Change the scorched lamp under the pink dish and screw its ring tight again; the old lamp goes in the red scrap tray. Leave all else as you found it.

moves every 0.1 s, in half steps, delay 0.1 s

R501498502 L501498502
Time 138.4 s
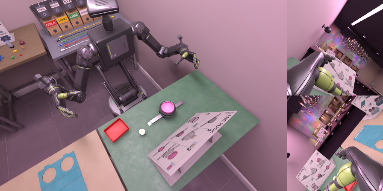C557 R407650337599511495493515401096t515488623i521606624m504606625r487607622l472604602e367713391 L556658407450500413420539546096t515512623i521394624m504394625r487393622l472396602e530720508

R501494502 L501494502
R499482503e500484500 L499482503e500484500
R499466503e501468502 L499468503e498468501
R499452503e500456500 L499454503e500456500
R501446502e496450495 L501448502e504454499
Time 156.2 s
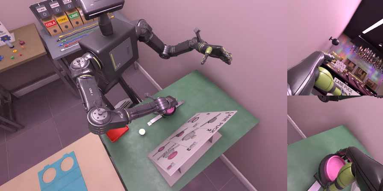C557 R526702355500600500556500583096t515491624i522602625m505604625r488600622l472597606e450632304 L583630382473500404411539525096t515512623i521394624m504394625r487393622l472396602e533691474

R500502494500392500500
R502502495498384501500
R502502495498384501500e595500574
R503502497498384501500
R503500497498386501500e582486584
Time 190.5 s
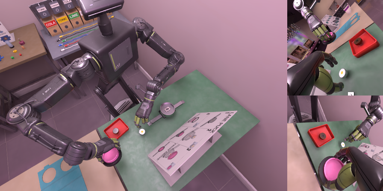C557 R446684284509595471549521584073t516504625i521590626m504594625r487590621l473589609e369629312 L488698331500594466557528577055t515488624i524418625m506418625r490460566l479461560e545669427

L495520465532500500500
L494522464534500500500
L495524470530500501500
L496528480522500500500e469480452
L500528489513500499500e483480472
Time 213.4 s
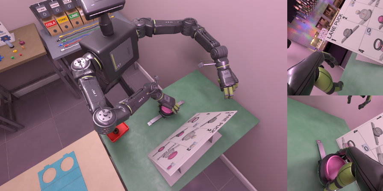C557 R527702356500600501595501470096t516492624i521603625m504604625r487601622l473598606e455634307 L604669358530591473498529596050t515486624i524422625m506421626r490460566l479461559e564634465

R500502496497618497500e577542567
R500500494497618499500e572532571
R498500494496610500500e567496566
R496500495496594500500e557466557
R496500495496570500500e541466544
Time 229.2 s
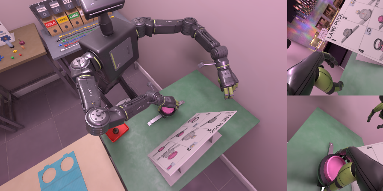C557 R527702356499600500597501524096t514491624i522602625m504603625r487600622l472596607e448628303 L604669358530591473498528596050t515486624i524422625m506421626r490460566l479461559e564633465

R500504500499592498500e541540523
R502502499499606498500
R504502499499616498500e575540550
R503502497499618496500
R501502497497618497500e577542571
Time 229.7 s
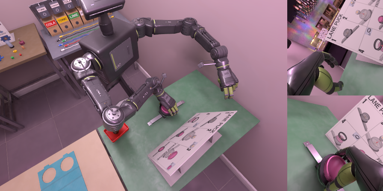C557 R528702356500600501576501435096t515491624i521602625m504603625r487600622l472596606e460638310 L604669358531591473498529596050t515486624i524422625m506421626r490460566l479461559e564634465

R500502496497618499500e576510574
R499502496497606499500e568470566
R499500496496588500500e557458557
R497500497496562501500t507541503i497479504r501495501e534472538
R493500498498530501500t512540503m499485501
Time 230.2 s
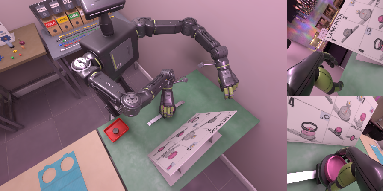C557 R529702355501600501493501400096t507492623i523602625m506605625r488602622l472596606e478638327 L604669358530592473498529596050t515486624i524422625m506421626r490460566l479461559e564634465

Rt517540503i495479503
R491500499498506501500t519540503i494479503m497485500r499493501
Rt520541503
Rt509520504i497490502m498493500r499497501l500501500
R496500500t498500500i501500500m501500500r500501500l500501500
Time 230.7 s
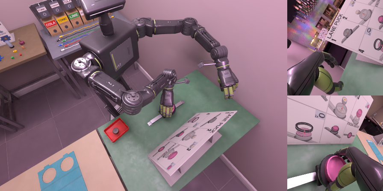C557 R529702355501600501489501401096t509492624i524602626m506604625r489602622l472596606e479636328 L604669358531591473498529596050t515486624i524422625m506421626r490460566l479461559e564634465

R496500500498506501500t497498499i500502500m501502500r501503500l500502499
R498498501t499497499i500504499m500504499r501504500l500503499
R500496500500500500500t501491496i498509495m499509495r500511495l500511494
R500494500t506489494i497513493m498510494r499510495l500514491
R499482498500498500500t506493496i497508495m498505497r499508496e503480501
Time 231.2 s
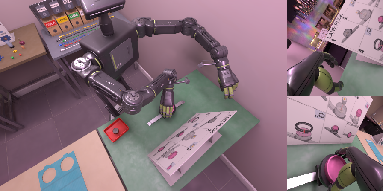C557 R529702355500600501488501401096t508483620i524609622m506612622r489611619l472604602e480636329 L604669358530591473498529596050t515486624i524422625m506421626r490460566l479461559e564634465

R499464498t505498499r499503499l500506496e502460499
R494450500499496498500i499499500e499450496 Le500500496
R484444504500492494500t502500499r499500500l499502498e493436492
R470444505498486488500e483432485
R457446506495478482500
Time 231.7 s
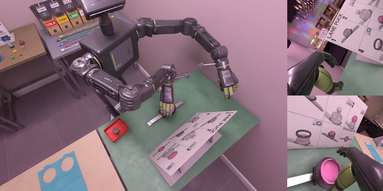C557 R528691355504600500493500400096t515479618i521614619m504615620r488615617l472612596e479625328 L604669358530592473498529596050t515486624i524422625m506421626r490460566l479461559e564634465

R448450505493474481500
R447452508492472479500
R447454508489470478500
R447454508490472480500
R455462507492476484500
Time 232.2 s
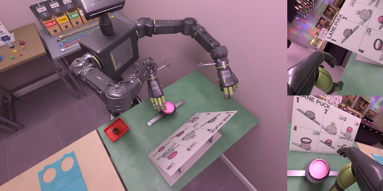C557 R515678357524597495518491402096t515479618i521614619m504615620r487615617l472612596e470613320 L604669358530591473498529596050t515486624i524422625m506421626r490460566l479461559e564633465

R468472506491482488500
R480484504495490493500
hold
hold
R497498499
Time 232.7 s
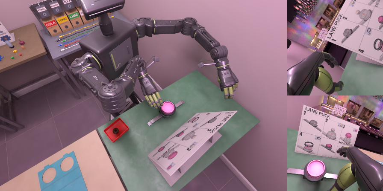C557 R510673358532594494528485405096t515479618i521614619m504615620r487615617l472612596e466608318 L604669358530591473498529596050t515486624i524422625m506421626r490460566l479461559e564634465

R496498500
hold
hold
hold
hold
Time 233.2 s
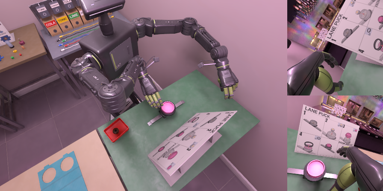C557 R510673358532595494528485405096t515479618i521614619m504615620r487615617l472612596e466608318 L604669358530591473498529596050t515486624i524422625m506421626r490460566l479461559e564634465

hold
hold
hold
hold
hold
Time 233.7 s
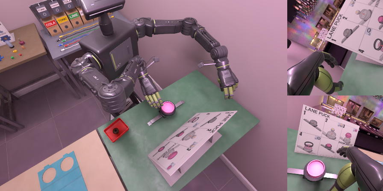C557 R510673358532595494528485405096t515479618i521614619m504615620r487615617l472612596e466608318 L604669358530591473498529596050t515486624i524422625m506421626r490460566l479461559e564633465

done
